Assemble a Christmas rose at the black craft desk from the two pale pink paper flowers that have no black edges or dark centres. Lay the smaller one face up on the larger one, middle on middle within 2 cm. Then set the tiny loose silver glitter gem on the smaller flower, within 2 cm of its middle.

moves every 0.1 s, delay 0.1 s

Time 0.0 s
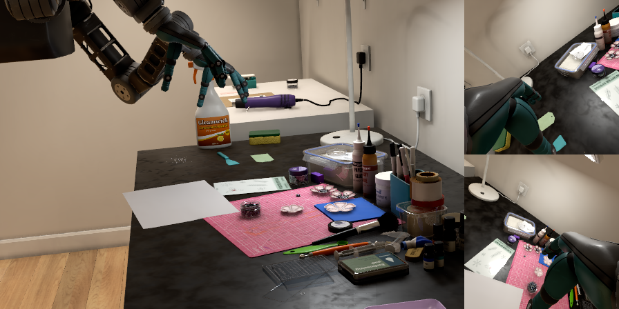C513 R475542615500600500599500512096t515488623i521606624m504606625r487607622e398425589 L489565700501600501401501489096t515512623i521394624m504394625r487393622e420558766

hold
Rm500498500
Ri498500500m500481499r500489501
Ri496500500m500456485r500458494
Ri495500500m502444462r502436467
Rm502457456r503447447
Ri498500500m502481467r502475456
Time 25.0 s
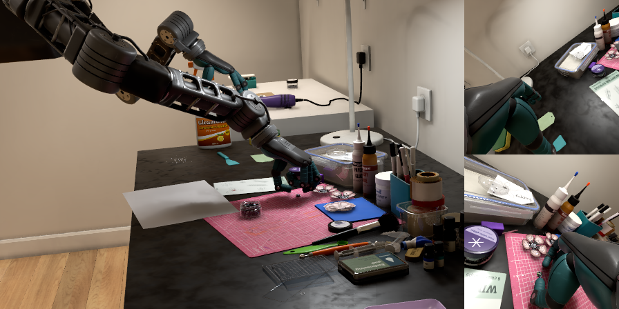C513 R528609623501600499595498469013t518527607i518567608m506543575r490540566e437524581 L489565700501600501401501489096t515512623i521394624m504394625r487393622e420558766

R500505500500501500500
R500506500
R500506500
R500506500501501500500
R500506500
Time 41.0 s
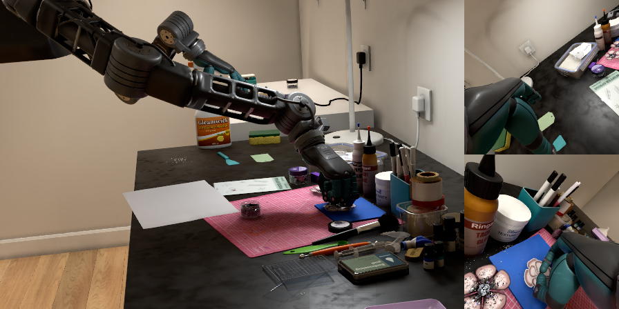C513 R548609592502600497560496420000t518535606i519553607m507544569r490541562e448530596 L489565700501600501401501489096t515512623i521394624m504394625r487393622e420558766

Rt500501500i500499500
R501500498t500501500i500499500
R501500497t500498500i500502500
R502500497t500496501i500504500
R502500498t500492500i499512500m500500501r500500501
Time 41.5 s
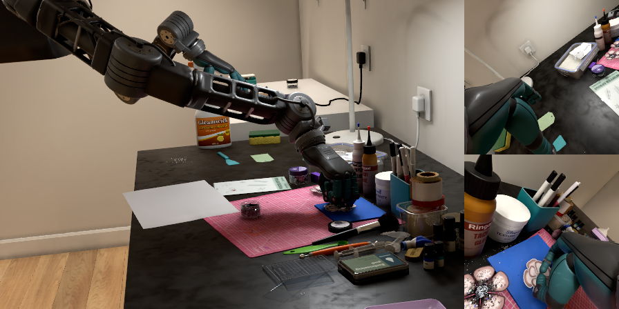C513 R548609591502600497560496420000t518534606i519553607m507544569r490541562e448530596 L489565700501600501401501489096t515512623i521394624m504394625r487393622e420558766

R502500498t498480501i497523499m500500502r500499502
R502500497t497480501i497524499m500500503r500499503
R501501497t497482500i497523498m500500503
R501501498t499495499i498508500m500500503r500500502
R502500498t501502498i500498501
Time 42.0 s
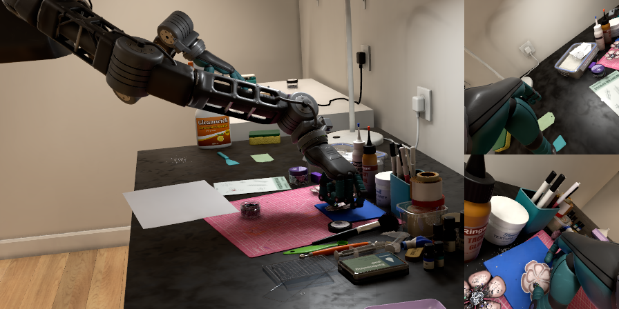C513 R550609590502600497560496420035t515512608i516582606m507544573r490540565e449530597 L489565700501600501401501489096t515512623i521394624m504394625r487393622e420558766

R502501497t501505498
R502500497i500495501
R502500498
R502500498
R502500497i500499500
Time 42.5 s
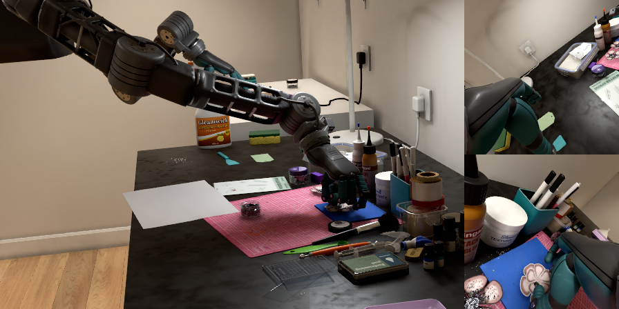C513 R551609589502600497560496420028t516517606i516577607m507544574r490541566e449529598 L489565700501600501401501489096t515512623i521394624m504394625r487393622e420558766

R502500497
hold
hold
hold
hold
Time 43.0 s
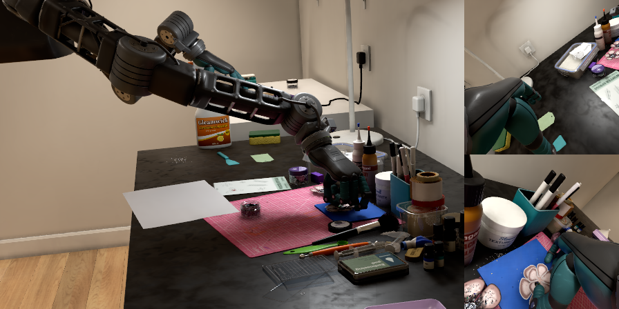C513 R551609588502600497560496420027t516518606i516576607m507544574r490541566e450529599 L489565700501600501401501489096t515512623i521394624m504394625r487393622e420558766

hold
hold
R501500499t500494507i499509511
R502500497t500489515i499515518
R502499497t499486517
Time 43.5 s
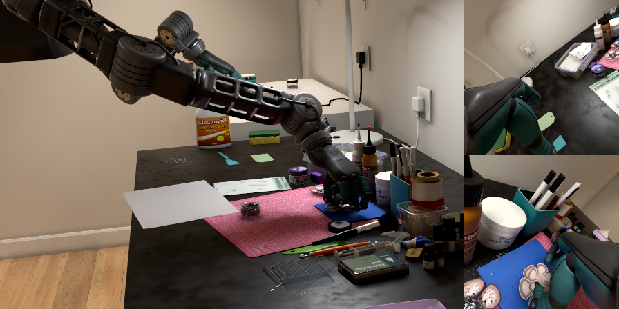C513 R552609587502600497560496420032t515516609i515581614m507544574r490541566e450529599 L489565700501600501401501489096t515512623i521394624m504394625r487393622e420558766

R500502497t498486513
R497507499t501489507i500501501
R496507500t500492502
R497504499499500500500
R500500497t503499499
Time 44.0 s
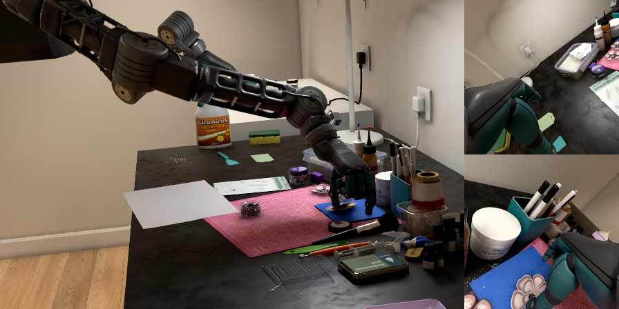C513 R553606585501600498560498420050t514503625i515592625m507544574r490541566e451528599 L489566700501600501401501489096t515512623i521394624m504394625r487393622e420558766

R501499496t505499499
R502498496t503500499
R503498496
R503500498t499501500
R502501499t497500501
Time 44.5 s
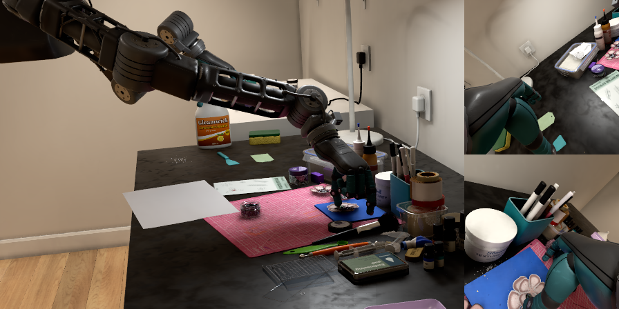C513 R554605583502600497560497420051t518502623i515592625m507544574r490541566e452527600 L489565700501600501401501489096t515512623i521394624m504394625r487393622e420558766

hold
hold
Rt498500500
hold
hold
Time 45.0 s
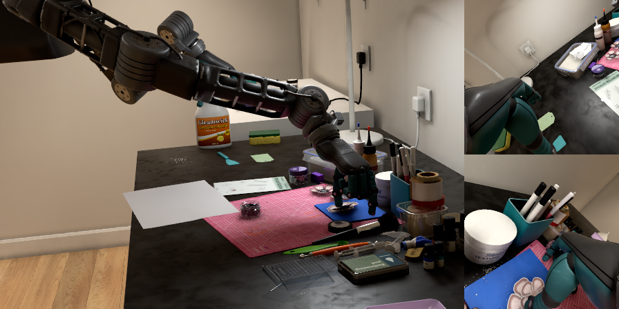C513 R555605583502600497560496420051t515502624i515592625m507544574r490541566e452527600 L489565700501600501401501489096t515512623i521394624m504394625r487393622e420558766

R499500501
R498500502t500501500
R498500502
R499499501t501500500
R499498501
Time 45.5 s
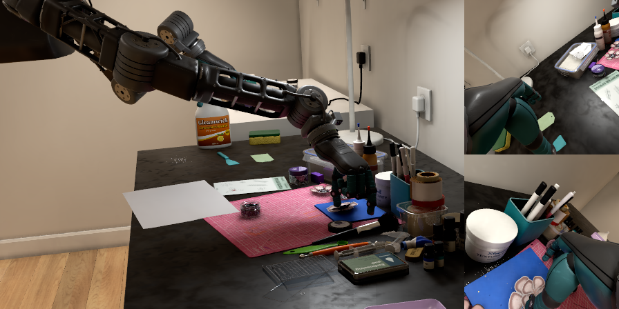C513 R554605584502600497560496420051t514502624i515592625m507544574r490541566e451527599 L488565700501600501401501489096t515512623i521394624m504394625r487393622e420558766

R499497501
R499496500
R500494500
R500492501
R500490501
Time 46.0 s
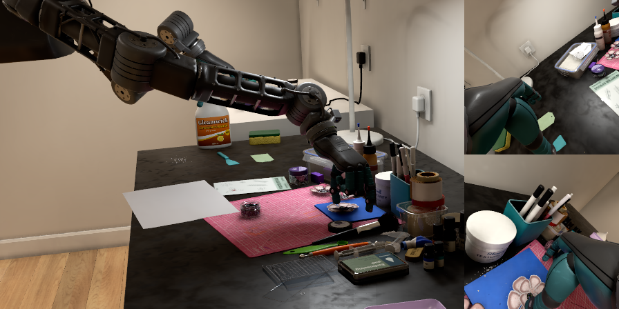C513 R554603584502600497560496420051t515502624i515592625m507544574r490541566e450527597 L488565700501600501401501489096t515512623i521394624m504394625r487393622e420558766

R500490500
R500492500
hold
hold
hold
